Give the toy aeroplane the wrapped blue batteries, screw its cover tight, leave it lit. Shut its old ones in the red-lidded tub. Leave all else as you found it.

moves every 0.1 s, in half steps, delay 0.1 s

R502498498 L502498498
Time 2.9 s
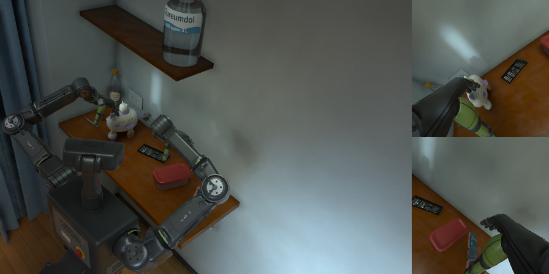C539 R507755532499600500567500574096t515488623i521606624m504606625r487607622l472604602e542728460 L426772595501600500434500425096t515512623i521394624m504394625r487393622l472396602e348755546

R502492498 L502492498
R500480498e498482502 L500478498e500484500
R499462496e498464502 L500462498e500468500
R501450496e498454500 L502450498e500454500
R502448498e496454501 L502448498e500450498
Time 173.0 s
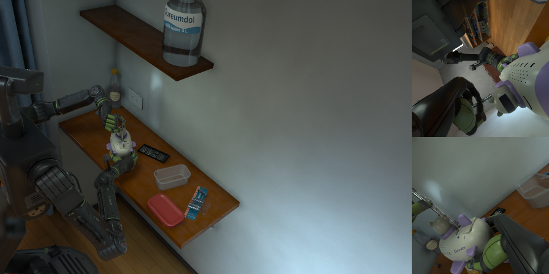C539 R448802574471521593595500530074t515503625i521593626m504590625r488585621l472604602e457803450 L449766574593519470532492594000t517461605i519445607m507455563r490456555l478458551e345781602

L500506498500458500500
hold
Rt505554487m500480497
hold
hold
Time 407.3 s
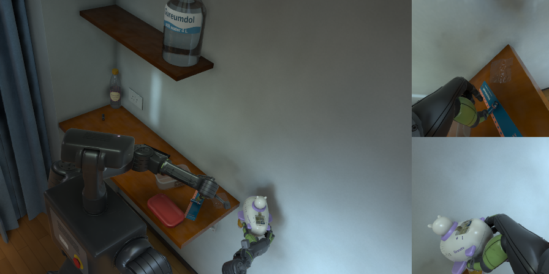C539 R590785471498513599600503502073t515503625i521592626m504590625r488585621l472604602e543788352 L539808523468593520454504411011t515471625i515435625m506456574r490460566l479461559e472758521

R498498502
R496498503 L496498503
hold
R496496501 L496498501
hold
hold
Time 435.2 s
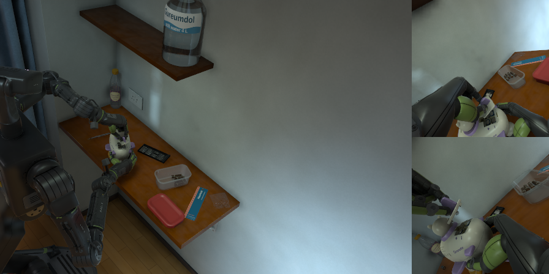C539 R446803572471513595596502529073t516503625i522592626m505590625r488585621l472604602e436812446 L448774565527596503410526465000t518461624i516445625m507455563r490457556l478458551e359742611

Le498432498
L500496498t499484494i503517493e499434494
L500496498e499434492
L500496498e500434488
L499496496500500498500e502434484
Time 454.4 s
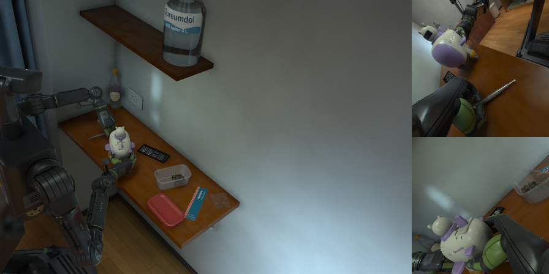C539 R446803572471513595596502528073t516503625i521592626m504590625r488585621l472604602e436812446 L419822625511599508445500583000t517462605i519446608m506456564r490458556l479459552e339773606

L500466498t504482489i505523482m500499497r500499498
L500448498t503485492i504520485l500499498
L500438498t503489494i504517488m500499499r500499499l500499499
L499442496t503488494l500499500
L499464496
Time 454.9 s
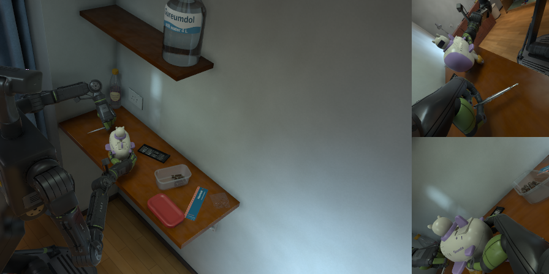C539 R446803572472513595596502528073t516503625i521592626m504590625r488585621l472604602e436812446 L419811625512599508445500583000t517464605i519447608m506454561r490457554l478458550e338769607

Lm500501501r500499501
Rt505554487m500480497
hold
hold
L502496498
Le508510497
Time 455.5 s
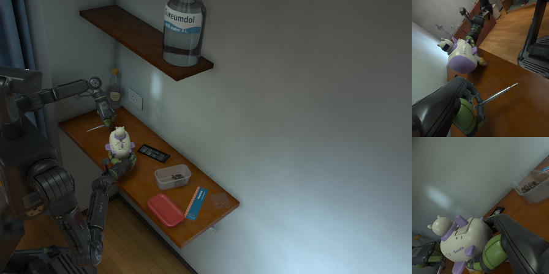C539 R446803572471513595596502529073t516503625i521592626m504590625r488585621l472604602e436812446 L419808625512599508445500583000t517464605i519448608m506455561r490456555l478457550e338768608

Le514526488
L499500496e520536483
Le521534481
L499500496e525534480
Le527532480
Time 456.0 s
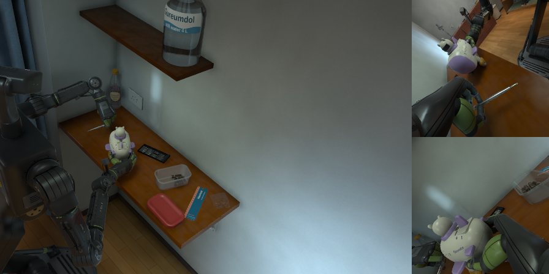C539 R446803572471513595596502529073t516503625i521592626m504590625r488585621l472604602e436812446 L419808625512599508444500583000t517464605i519448608m506455562r490456555l478457550e341775605

Le529530477
L499498496500502502500e531526477
Le524516484
hold
hold
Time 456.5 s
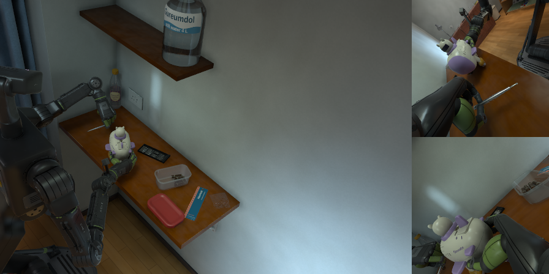C539 R446803572471513595596502529073t516503625i521592626m504590625r488585621l472604602e436812446 L419808625512599508445500583000t517464605i519448608m506455562r490456555l478457550e349782599

hold
L500468462508504485500e462512500
L504438422516508469500e440528491
L506426404519512463500t503485493i504517486m500500501l501501501
L510426405519512463500t503482491i505519483
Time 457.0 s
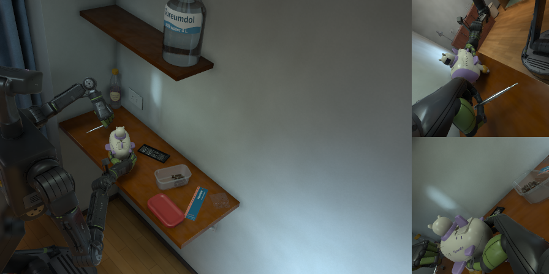C539 R446803572471513595596502529073t516503625i521592626m504590625r488585621l472604602e436813446 L420800615526595514448501586000t517464605i519448608m506455562r490456555l478457550e342785598

L513428409519512463500t504479488i506522480
L515430411519512463500t504476485i506524477
L517430412519512463500t505474482i507526473
L519428414518514461500t506471479i508527470
L522428416520514461500
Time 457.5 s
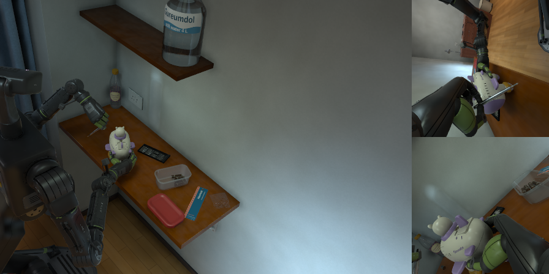C539 R446803572471513595596502529073t516503625i521592626m504590625r488585621l472604602e436813446 L425779591559576526459501591000t517464605i519448608m506455562r490456556l478458551e337792593

L526428417520512461500t506472480e531518479
L531428421520512461500e541516478
L537428426520514459500e548510481
Rt503554487m501480497 L545428435520514459500e552504484
L553432452519512463500e557498487
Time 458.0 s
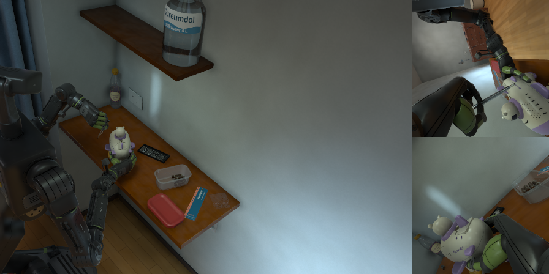C539 R446803572471513595596502529073t516503625i521592626m504590625r488585621l472604602e436812446 L434759570586543528470497595000t517463605i519446608m506455562r490456556l478458551e346796588

L568454498512508474500e552488494
L575478541506500487500e541484502
L551496541502476498500e529496494
L520506515502450502500e525510476
L506506499502438500500e529516467
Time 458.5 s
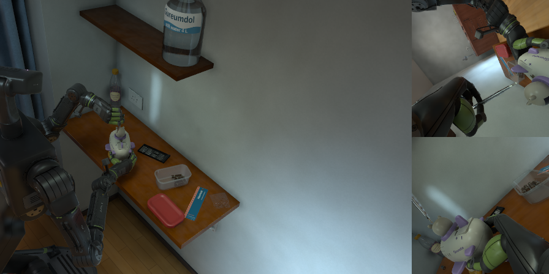C539 R446803572471513595596502529073t516503625i521592626m504590625r488585621l472604602e436812446 L450750573588527538462493592000t517463605i519446608m506455562r490456556l478458551e358793587

L502504500502436500500e532500483
L502504502500434500500t505474481i508529469e535480505
L501504504500434500500e543462516
L501504506502436500500e552454512
L501502506502436500500t505476484i507527472
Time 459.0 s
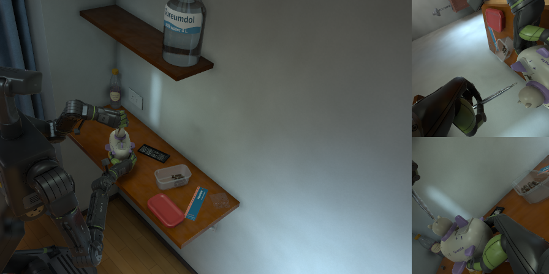C539 R446803572471513595596502529073t516503625i521592626m504590625r488585621l472604602e436812446 L449752575552527581417493556000t517463605i519446608m506455562r490456556l478458551e368791584

L501502504502436500500t505474481i508529469
L498504502502440500500
L498502500500462500500
L496500501500486500500t506474482
L496498503t505477485i507527473
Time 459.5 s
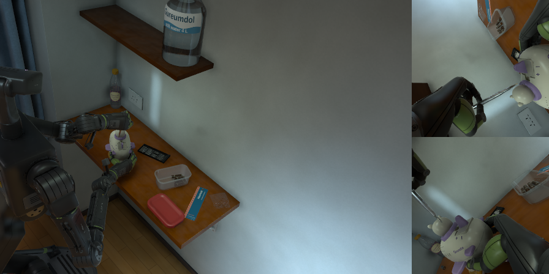C539 R447803572471513595596502529073t516503625i521592626m504590625r488585621l472604602e436812446 L448753577511526596401494513000t517462605i519446608m506455562r490456556l478458551e383784578

Lt505481489i507525477m500499498r499499498l500499499
Lt504485492i506522480l500499498
Lt503489495i504519484
Lt502489496i504517486l500499500
L496500501m500500501r500500501l500500501
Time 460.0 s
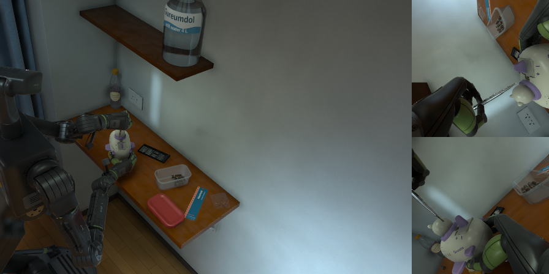C539 R446803572471513595596502529073t516503625i521592626m504590625r488585621l472604602e436812446 L448753577510526596401493512000t518464606i519448608m506454561r490456554l478457549e383784578

hold
hold
hold
Le501508492
Le501526467
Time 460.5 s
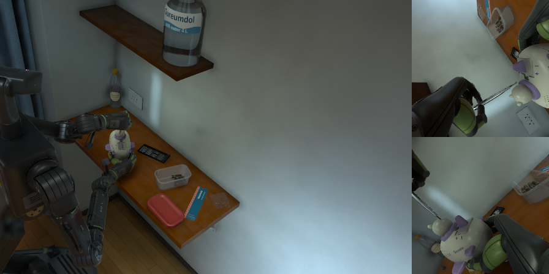C539 R446803572471513595596502529073t516503625i521592626m504590625r488585621l472604602e436812446 L448753577510526596401493512000t518465606i519448608m506454561r490456555l477457550e383784578

L500500498e502542443
Le500544433
L499500496500502500500e499542429
Le500532435
hold
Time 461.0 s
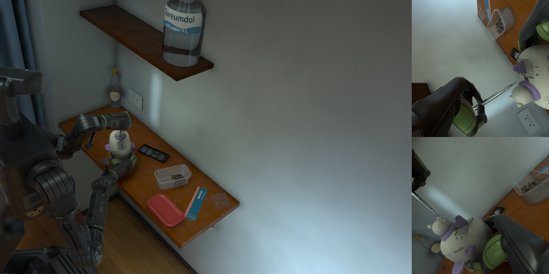C539 R447803572471513595596502529073t516503625i521592626m504590625r488585621l472604602e436812446 L448753577511526596401494513000t518465606i519448608m506454561r490456555l477457550e383794563

hold
hold
hold
hold
L494502499511498492500e481506519
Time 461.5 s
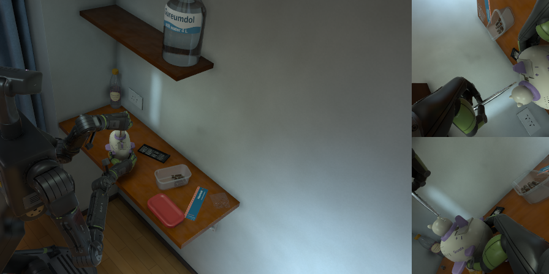C539 R446803572471513595596502529073t516503625i521592626m504590625r488585621l472604602e436812446 L448753577511526596401494513000t518465606i519448608m506454561r490456555l477457550e383796559

L491506495524498484500e462510544
L489508496528498482500e458504555
L491508495526498484500e463498552
L493512497517498489500t502485493i504517485m500501501r500501500l501501501e475500532
L498516498t502487494i504516486
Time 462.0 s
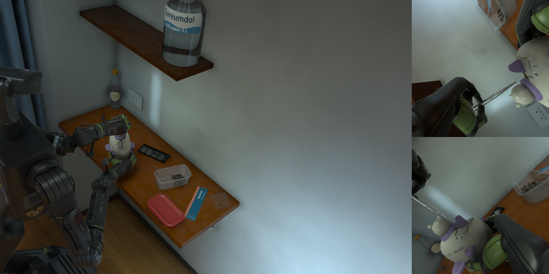C539 R446803572471513595596502529073t516503625i521592626m504590625r488585621l472604602e436812446 L446754576511505599401504511000t518465606i519448607m506454561r490456555l477457550e375797569

L500514500500500500500
L500512498
hold
L498502500
hold
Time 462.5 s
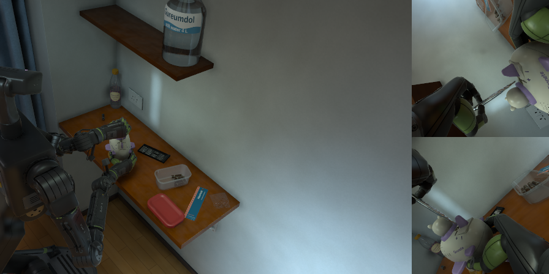C539 R446803572471513595596502529073t516503625i521592626m504590625r488585621l472604602e436812446 L446758575511504599401505511000t518465606i519448607m506455562r490457556l478458551e372798571

L498498500
hold
L498498500499502508500
L498500500498502514500
L498502500498500510500
L498504498
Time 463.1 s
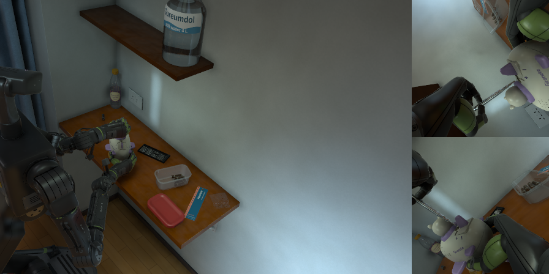C539 R446803572471513595596502529073t516503625i521592626m504590625r488585621l472604602e436812446 L446758576512506599401499512000t518465606i519448607m506455562r490457556l478458551e373798571

L498506498
L498504500
hold
hold
hold
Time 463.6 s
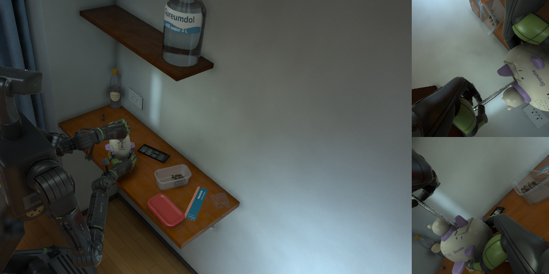C539 R446803572471513595596502529073t516503625i521592626m504590625r488585621l472604602e436812446 L446759576511506599401498511000t518465606i519448607m506455562r490457556l478458551e373798570

L496496501500518500500
L496494501500530500500
L494498501500510500500
L498502500500484500500
L502502498500478500500
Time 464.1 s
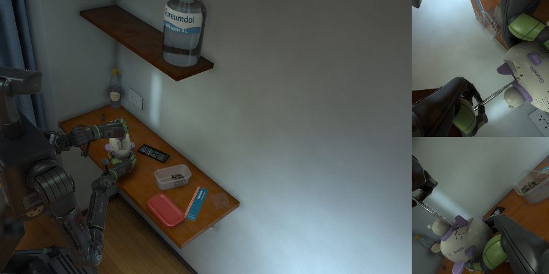C539 R446803572471513595596502528073t515503625i521592626m504590625r488585621l472604602e436812446 L446759576520506598402498520000t518465606i519448607m506455562r490457556l478458551e369798573

L501500496500486500500
L498500498500494500500
hold
hold
hold
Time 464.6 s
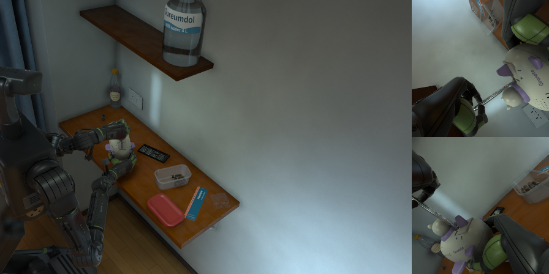C539 R447803572471513595596502529073t515503625i521592626m504590625r488585621l472604602e436812446 L446760576511506599401498511000t518465606i519448607m506455562r490457556l478458551e373798570

hold
L496506499500500498500
L494514499501500496500
L496512499
Lt502483492i505519484
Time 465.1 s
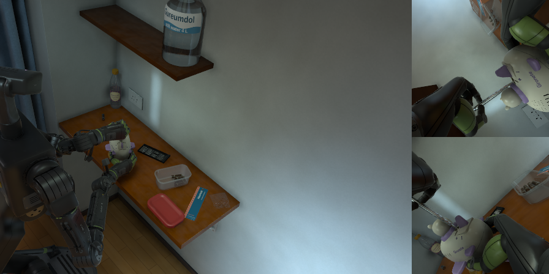C539 R446803572471513595596502529073t515503625i521592626m504590625r488585621l472604602e436812446 L445761575511505599401500511000t517465606i519448607m506455562r490457556l478458551e371799570

Lt503480489i505521480
Lt504477486i506523477
L498508502498504502500t505473482i507526472
L499508504498524502500t506471480i508527469
L497508507498548502500e429496563
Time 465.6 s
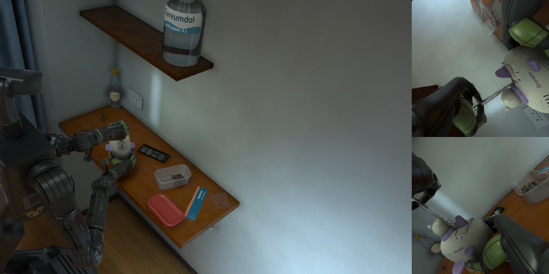C539 R447803572471513595596502529073t515503625i521592626m504590625r488585621l472604602e436812446 L446761575515506599401500515000t517464606i519447608m506455562r490457556l478458551e370799570

L495510509498560500500t505472481e403486581
L493510507498556500500e398478578
L494508503500536500500
Lt506475482
hold
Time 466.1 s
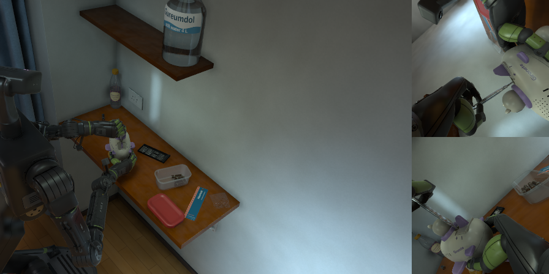C539 R446803572471513595596502529073t515503625i521592626m504590625r488585621l472604602e436812446 L446761575553505584415500553000t516461605i519445608m506455562r490457556l478458551e351796586

hold
hold
hold
L498510502500526502500
L499510504500550500500
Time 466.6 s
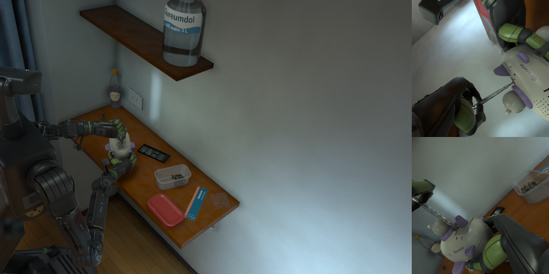C539 R446803572471513595596502529073t515503625i521592626m504590625r488585621l472604602e436812446 L446761575556505583417500556000t516461605i519445608m506455562r490457556l478458551e350796587

L495510507500560500500
L495510507500558500500
L497508507500536500500
hold
hold
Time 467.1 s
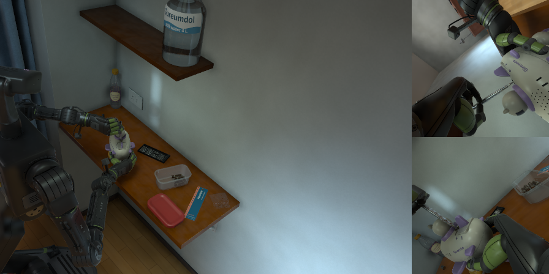C539 R446803572471513595596502529073t515503625i521592626m504590625r488585621l472604602e436812446 L446762574585504552448500585000t516461605i519445608m506455562r490457556l478458551e329779602

hold
hold
hold
L498510502500522502500
L498510502500544502500
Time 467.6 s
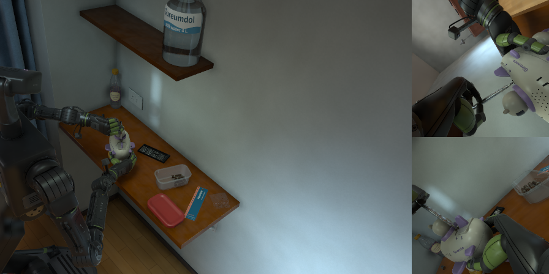C539 R446803572471513595596502529073t515503625i521592626m504590625r488585621l472604602e436812446 L447762573587504550450500587000t516461605i519445608m506455562r490457556l478458551e329779603

L497508509498544500500
L500506512498536498500
L502506512498530498500
L500506510500528498500e511404517
L499506506500520500500e511446506
